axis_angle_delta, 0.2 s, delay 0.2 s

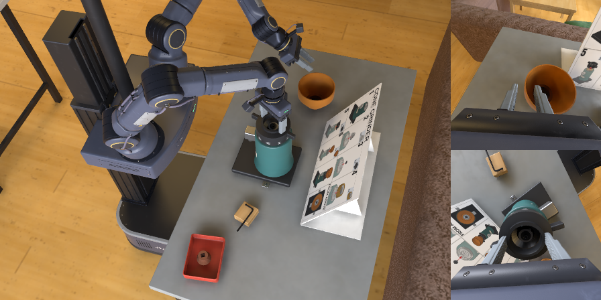R 493 -40 251, 0 1 -100, -82 57 1, 72. L 543 310 146, 71 6 -70, 9 -100 0, 32. Base. Camera 714 -918 1503, -22 50 -84, 96 28 -9

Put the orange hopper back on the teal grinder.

right position: 0.0 -0.1 0.0; rotation: -0.17 0.18 0.97 0.3; gripper: 9.1
left position: 0.0 0.0 0.0
base: 0.0 0.0 0.0
